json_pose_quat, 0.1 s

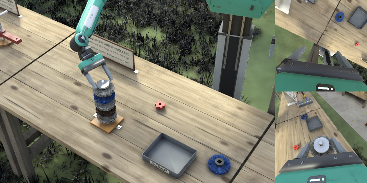R 582 -496 259, 42 67 -62, 84 -54 0, 78. L 475 249 486, 0 0 -100, 0 -100 0, 110. Camera 1862 149 1518, -69 -26 -68, -32 95 -3
{"right": {"position": [0.582, -0.496, 0.259], "rotation": [0.212, -0.789, -0.432, -0.382], "gripper": 0.078}, "left": {"position": [0.475, 0.249, 0.486], "rotation": [0.000, -1.000, 0.000, 0.001], "gripper": 0.110}}

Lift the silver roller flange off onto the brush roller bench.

{"right": {"gripper": 0.038}}
